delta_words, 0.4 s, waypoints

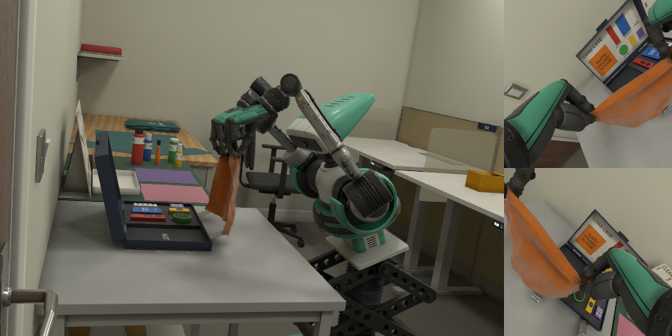R -57 273 1625, -7 100 -4, -90 -8 -43, 0, tips 15 36 125, 25 48 125, 7 49 126, -10 43 56, -22 41 51. L -14 241 1430, -8 100 0, 100 8 2, 0, tips 14 -39 125, 24 -47 125, 5 -47 125, -10 -43 56, -22 -42 51. Base. Camera 541, 2 19 98, 99 -12 0

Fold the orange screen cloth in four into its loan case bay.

Rt501515495i497495498m499493497r500500500l501499500 L right 0t503485495i498505498m500506497r500500500l500500500 B500500500
